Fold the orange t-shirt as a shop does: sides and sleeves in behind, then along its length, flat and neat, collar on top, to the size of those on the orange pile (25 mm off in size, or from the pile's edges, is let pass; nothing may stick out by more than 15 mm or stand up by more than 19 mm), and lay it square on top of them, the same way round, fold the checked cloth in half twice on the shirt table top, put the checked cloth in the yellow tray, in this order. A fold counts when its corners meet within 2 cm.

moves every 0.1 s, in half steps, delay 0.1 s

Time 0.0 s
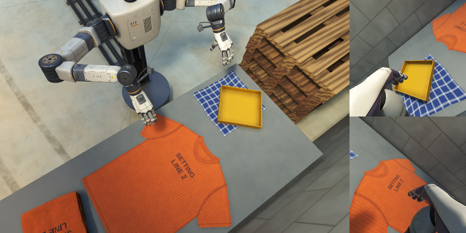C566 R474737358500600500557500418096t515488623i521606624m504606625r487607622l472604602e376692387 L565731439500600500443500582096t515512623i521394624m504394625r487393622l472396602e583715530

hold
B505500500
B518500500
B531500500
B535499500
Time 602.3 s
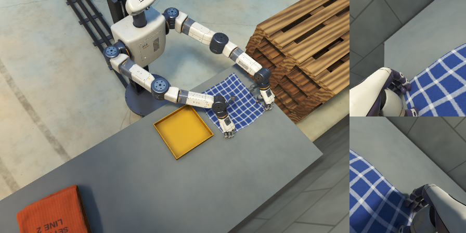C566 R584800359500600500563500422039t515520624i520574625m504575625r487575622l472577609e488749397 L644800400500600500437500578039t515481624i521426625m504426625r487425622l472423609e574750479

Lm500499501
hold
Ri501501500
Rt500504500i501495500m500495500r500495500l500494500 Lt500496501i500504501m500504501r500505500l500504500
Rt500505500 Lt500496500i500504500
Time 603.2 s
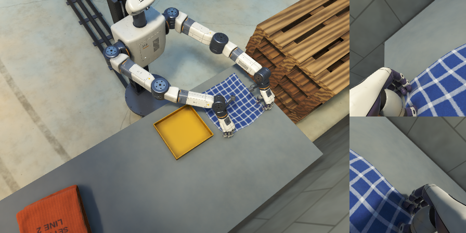C566 R584800359500600500562500422030t515523625i521569625m504568625r487569622l472570609e488749397 L644800400500600500437500578030t515476624i521431625m504432625r487431622l472429609e574750479

Rt500506500i500495500m500495500r500495500l500495500 L500516500t500495500i500506500m500505500r500505500l500505500
Rt500506500i500495500m500495500r500495500l500495500 Lt500494500i500506500m500505500r500505500l500505500
Rt500506500i500495500m500495500r500495500l500495500 Li500506500m500505500r500505500l500506500
Rt500506500i500495500m500495500r500494500l500495500 Lt500494500i500506500m500505500r500505500l500506500
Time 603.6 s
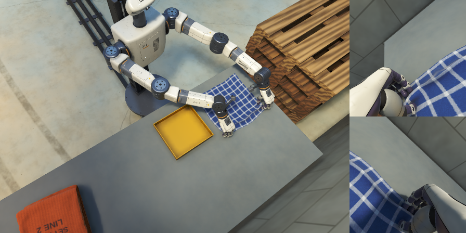C566 R584800359500600500563501422019t515528625i521563625m504562625r487563622l472564609e488749397 L644800400500600500438500578018t515471625i521437626m504438625r487438622l472435609e574750479

Rt500507499i500495500m500495500r500494500l500495500 Lt500494500i500506500m500505500r500505500l500506500
Rt500507499i500495500m500495500r500494500l500495500 Lt500494500i500506500m500505500r500505500l500506500
Rt500507499i500494500m500495500r500494500l500495500 Lt500493500i500506500m500505500r500505500l500506500
Ri500494500m500495500r500494500l500495500 Lt500497499i500507499m500505500r500505500l500506500
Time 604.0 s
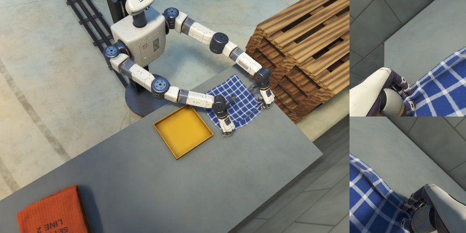C566 R584800359500600500563500422008t515533625i521557626m504556625r487556622l472558609e488749397 L643800400500600500438500578008t515467625i521443626m504444625r487444622l472442609e574750479

Rt500506500i500499500m500495500r500494500l500495500 L503516501i500508499m500506500r500505500l500506500
Rt500504500m500495500r500495500l500495500 Li500503499m500504499r500506500l500505500
Rt500505500m500495500l500496500 Lt501488497i499505498m500502498
Rt500507500 Lt501483496i499505498m500501498
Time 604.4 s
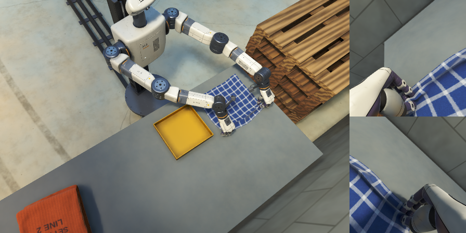C566 R584800359500600500562500422000t515538625i521554626m504551626r487549622l472552609e488749397 L644799400500600500438500578006t515469626i522448626m504448626r487450622l472449610e574750479

Rt500505499i500498499m500499499 Lt501481495i499505497m500502498
Rt501509497i499494498m500497498
Rt501513495i499491498m501495498
Rt501514495i499491498m501494498
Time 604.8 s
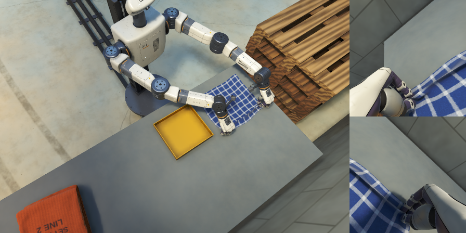C566 R584800359500600500563500422000t515539625i521555626m503551626r487547622l472549609e488749397 L643800401499600501438499578001t515465625i521451625m504447625r487453622l472451610e574750479

Rt502519493i499489496m501493497 Lt501479493i500506497m501504499
Rt502521492i499489495 Lt502478492i500507496
Lt502477492m501504498
Ri499489496 Lm500505498
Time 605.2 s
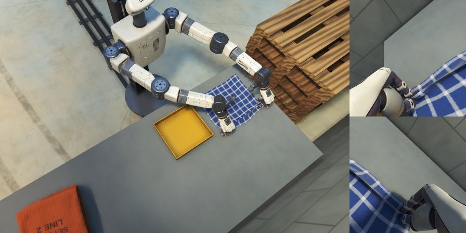C566 R584800359500600500563500422000t515539625i521554626m504550626r487547622l472549609e488749397 L643800401499600501438499578000t516465625i521451625m504447625r487453622l472451610e574750479

hold
Rm501493497 Lt501477492
Li498508496
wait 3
R502510499 L504510500
R500504500 L503504501
R499496503503502501500 L502496503
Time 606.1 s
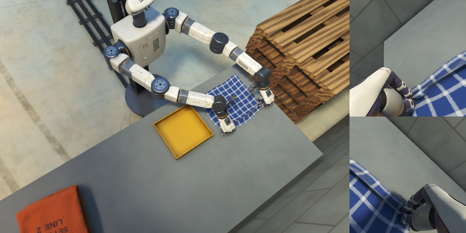C566 R584800359500600500563500422000t515539625i521554626m504550626r487547622l472549609e488749397 L643800400499600501438499578000t515464625i520451625m504448625r487453622l472451610e574750479

R499486505 L501486506t502477492
R495472508 L499472510500502500500
R492464510 L494464510
R488464512500502500500 L494464513
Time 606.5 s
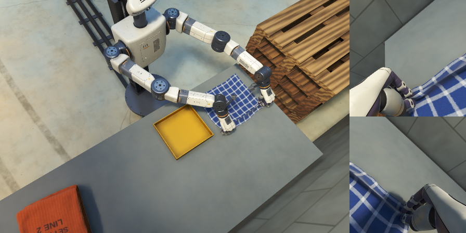C566 R584797360499600501562501421000t515539625i521553626m504550626r487547622l472549609e487748396 L643797401499600501438499578000t515464625i520450625m504448625r487453622l472451610e576749483

R490468515 L492466514
R489470516 L492470518
R490470518 L489470521500502500500
R486470520 L487472522
